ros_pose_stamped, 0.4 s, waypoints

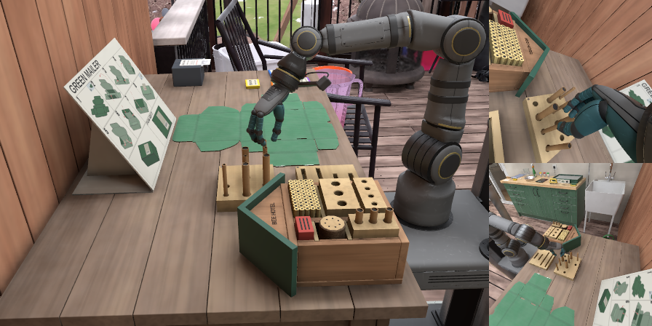R 438 25 972, 0 1 -100, 86 51 1, 18, tips 13 24 105, 18 55 105, 3 55 105. Base. Camera 483 894 1400, 1 -87 -49, -100 1 -3
pose: {position: {x: 0.4376, y: 0.0245, z: 0.9722}, orientation: {x: -0.496, y: -0.869, z: -0.005, w: 0.000}}
gripper: {position: 0.0183}
thumb: {thumb_x: 0.0128, thumb_y: 0.0239, thumb_z: 0.1046}
index: {index_x: 0.0180, index_y: 0.0545, index_z: 0.1052}
middle: {middle_x: 0.0032, middle_y: 0.0551, middle_z: 0.1055}
base: {forward: 0.0000, left: 0.0000, turn_left: 0.000}

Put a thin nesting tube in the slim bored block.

pose: {position: {x: 0.4404, y: 0.0177, z: 0.9399}, orientation: {x: -0.501, y: -0.866, z: 0.001, w: -0.001}}
gripper: {position: 0.0184}
thumb: {thumb_x: 0.0127, thumb_y: 0.0240, thumb_z: 0.1045}
index: {index_x: 0.0172, index_y: 0.0546, index_z: 0.1052}
middle: {middle_x: 0.0032, middle_y: 0.0559, middle_z: 0.1055}
